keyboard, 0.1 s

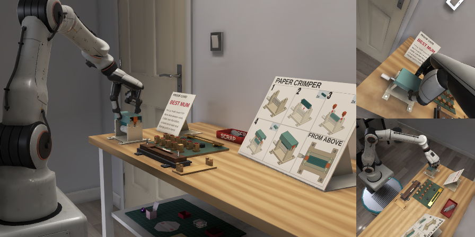R -203 261 1609, 0 100 0, 84 0 54, 31, tips 20 30 176, 20 101 178, 9 64 89, -15 60 80, -31 60 72. Camera 365, 0 17 99, 100 1 0

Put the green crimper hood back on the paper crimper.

> r3 z2 thumb -1 -5 1 index -1 5 1
